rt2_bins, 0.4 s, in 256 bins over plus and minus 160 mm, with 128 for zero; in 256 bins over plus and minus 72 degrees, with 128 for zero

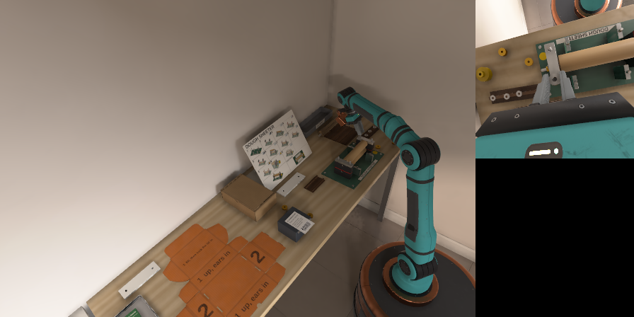R 441 -507 147, -45 17 -88, 34 94 1, 20. Base. Camera 349 1047 1269, 39 -66 -64, -90 -41 -13

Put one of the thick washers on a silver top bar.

0 128 128 120 128 128 128 218 128 128 128
